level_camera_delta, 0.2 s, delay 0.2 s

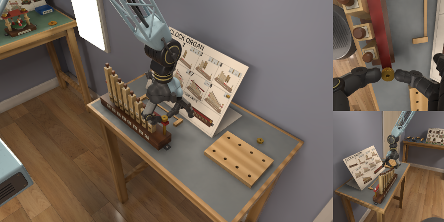R -10 676 687, 1 100 -1, 85 0 53, 22, tips 0 -25 158, 30 95 176, 0 21 160, -30 95 176. Camera 796, 0 68 73, 100 0 0

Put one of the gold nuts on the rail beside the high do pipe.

R499501501500432502507t500496500i500502499m500503500r500502499
